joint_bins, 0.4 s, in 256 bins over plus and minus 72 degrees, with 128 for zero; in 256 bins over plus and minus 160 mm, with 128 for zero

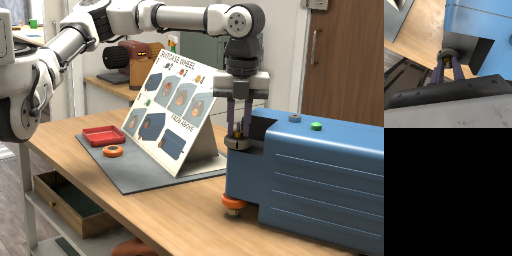R joints -40 109 82 109 69 91 -117, 672 -139 206, 0 -1 -100, 72 -69 0, 20. Torso joints 686. Camera 17 -795 519, 59 74 -32, 78 -62 2

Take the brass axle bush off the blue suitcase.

130 133 123 121 122 133 130 0 128
